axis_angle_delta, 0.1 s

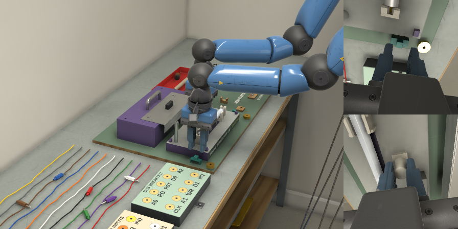R 546 -119 83, 1 0 -100, 87 -49 1, 20. L 577 59 73, 0 0 -100, -87 49 0, 26. Base. Camera 787 1435 873, -9 -89 -45, -100 8 2

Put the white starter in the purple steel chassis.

right position: 0.0 -0.1 -0.7; rotation: 0.01 1.00 0.03 0.6; gripper: 1.4
left position: 0.3 0.0 -0.2; rotation: 0.09 1.00 -0.02 0.2
base: 0.0 0.0 0.0
